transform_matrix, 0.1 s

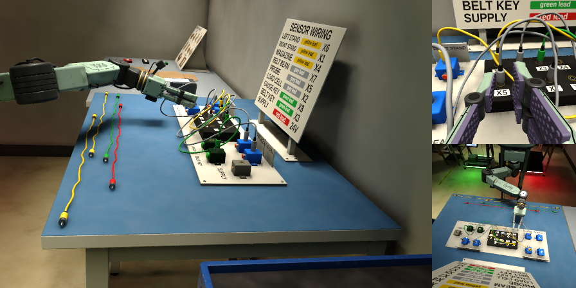R 913 70 87, 95 -12 -30, -12 -99 1, 20. Base. Camera 715 -1257 397, 21 92 -32, 98 -19 9
matrix: 0.297 -0.123 0.947 0.913 -0.027 -0.992 -0.120 0.070 0.955 0.011 -0.298 0.087; gripper: 0.020
base: 0.000 0.000 0.000

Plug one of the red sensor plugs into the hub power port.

matrix: 0.431 -0.284 0.856 0.877 -0.117 -0.959 -0.259 0.073 0.895 0.011 -0.447 0.111
